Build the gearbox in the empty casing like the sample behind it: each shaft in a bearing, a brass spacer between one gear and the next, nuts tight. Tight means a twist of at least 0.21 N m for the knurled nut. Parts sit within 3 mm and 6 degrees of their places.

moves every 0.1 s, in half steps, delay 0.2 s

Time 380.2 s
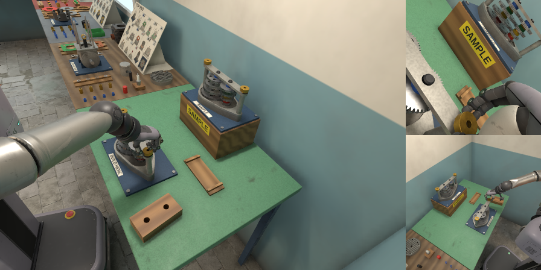C541 R476623369501600500575499566022t513521605i520556606m505557605r492534552e433559285

hold
Rr500500498
R499500502500514500500
R499500502500540500500
R499500502498574501500r500501498
R501500502498604501500e524452572
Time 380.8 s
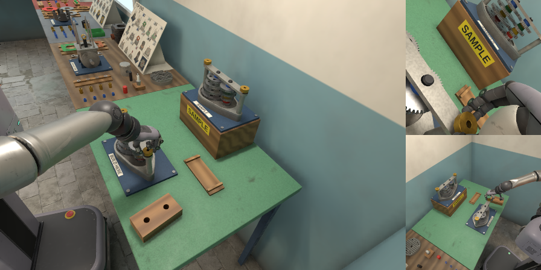C541 R475623369500600501580499560022t512522605i520556606m505557605r492534549e433558286

R501500502500626500500
R501500502499636498500
R500500500499640498500m500491496r500501499
R500500500499640498500
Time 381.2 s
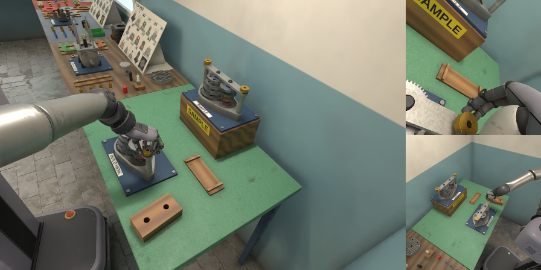C541 R476623369500600500600500498022t511522605i520555606m505557605r492535547e437550300

R500500500499638498500
R500498500499638498500
R498498501499638498500
R498500501500638500500t504521494r500501500
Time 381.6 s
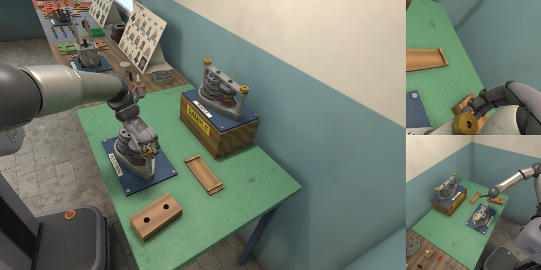C541 R476623369500600500559500420022t511521605i520555606m505557605r492536546e442547320

R498500501500638500500
R498500501500638500500
R498500501500638500500
R498500501500638500500
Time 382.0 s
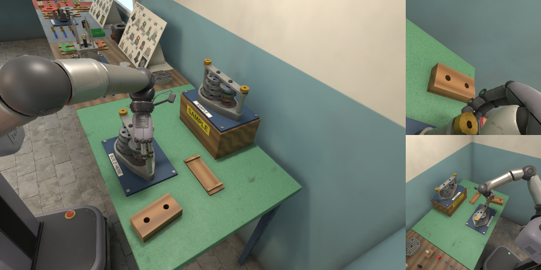C541 R476623368500600500492500400022t511522605i520555606m505557605r492537546e445551331

R496500501500638500500
R496500501500638500500
R496500501498638501500
R499500502500638500500e510522436
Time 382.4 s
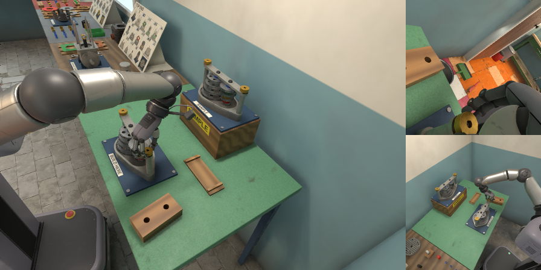C541 R476623368500600500423500437022t512522605i520555606m505557605r492537546e448557332

R499500502500638500500e509534403
R497500503501638502500e504548375
R498500501501638502500e493552364
R498498501501640502500
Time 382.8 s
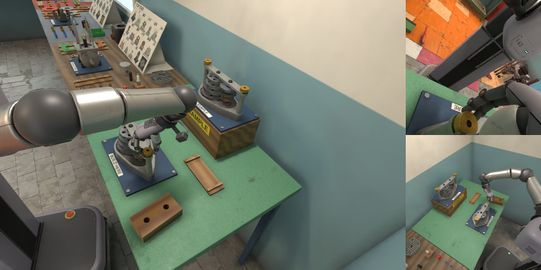C541 R476623368500600500401500512022t512522605i521556606m505557605r492537546e450562318

R499498502500640500500
R499498502501640498500
R499500502501638498500i498488496
R499500502501638498500
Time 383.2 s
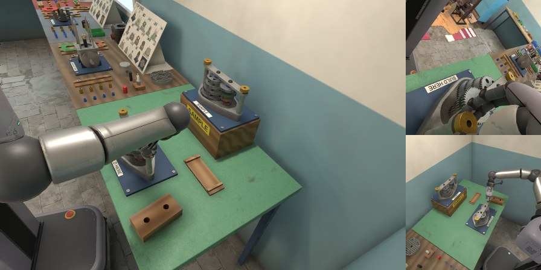C541 R476623368500600499441500581022t512522605i521556606m505557605r492537546e444564298

R499500502502628499500
R497498505502612499500
R499498502502580499500
R499498502502546499500
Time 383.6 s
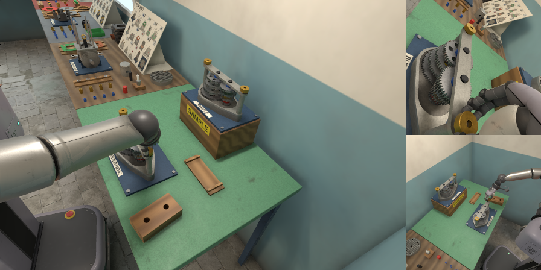C541 R476623368500600499512501599022t512522605i521555605m505557605r492537546e434556289

hold
hold
hold
hold
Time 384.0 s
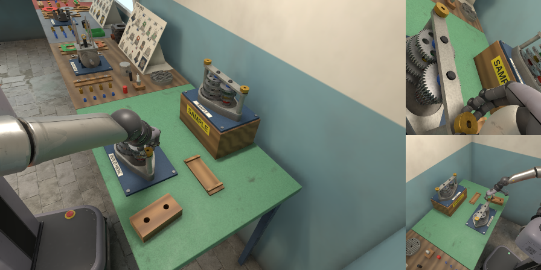C541 R475623368500600500532500595022t512522605i521555605m505557605r492537546e431550290

Rt502511498i499494499m500496499
Rt500501500i500500501m500499500
Rt500499500i500502500m500501500
Rt500498500i500503500m500503500
Rt500497499i500504499m500504499
Rt501494500i500506500m500506500r500499502
Rt501495499m500504500r500498505
Rt501498500i499503500m500502501r500498506
